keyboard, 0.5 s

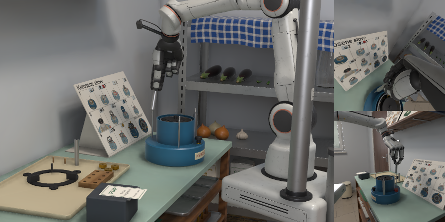R -31 338 2014, -15 98 -14, 3 15 99, 3, tips 21 53 176, 34 77 178, 8 77 178, -14 61 79, -31 60 72. Base. Camera 607, 0 21 98, 100 -2 0

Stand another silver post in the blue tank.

> a8 f2 s10 i6 l5 x3 thumb 1 -1 0 index 0 -1 -1
